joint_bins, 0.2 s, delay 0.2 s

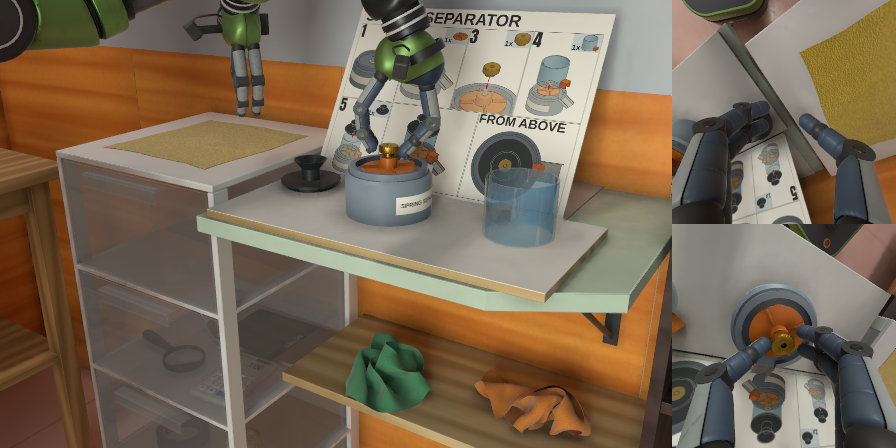R joints -24 41 48 -25 -78 -112, 661 19 110, -17 14 -97, -73 64 22, 28, tips 0 -23 145, 12 22 147, -12 22 146. L joints -2 15 93 -39 -96 -111, 573 273 137, 0 0 -100, 26 97 0, 32, tips 0 25 145, 12 -24 147, -12 -24 146. Torso joints 752. Camera 88 -741 354, 50 79 -35, 84 -54 -2

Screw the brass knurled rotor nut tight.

128 129 125 129 129 127 56 128 128 128 128 128 128 128 128 128 128 128 128 128 128 128 66 128 128 128 128 128 128 128 128 128 128
